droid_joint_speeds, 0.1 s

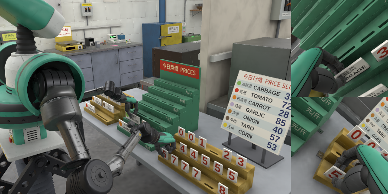R joints -7 46 -14 121 9 -51 43, 454 -261 54, 21 0 -98, 98 -2 21, 18, tips 15 30 124, 23 63 125, 6 63 125, -10 40 66, -21 39 59. L joints 32 25 -45 105 6 -77 45, 527 81 96, 10 3 -99, -99 5 -10, 2, tips 15 -38 124, 24 -55 125, 6 -54 125, -10 -42 56, -22 -42 51. Torso joints 285. Base. Camera -191 -930 662, 59 73 -35, 77 -64 -3

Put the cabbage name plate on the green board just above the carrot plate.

[0.00, 0.00, 0.00, 0.00, 0.01, 0.01, 0.00, 0.88, 0.000, 0.020, 0.000, 0.000, -0.020, 0.000, 0.000, -0.020, 0.000, 0.000, 0.000, 0.000, 0.000, 0.000, 0.000, -0.02, -0.02, -0.02, -0.05, -0.03, 0.05, 0.01, 1.00, -0.001, 0.050, 0.020, 0.013, -0.034, 0.007, 0.000, -0.020, 0.000, 0.000, 0.000, 0.000, 0.000, 0.000, 0.000, 0.000, 0.000, 0.000, 0.00]
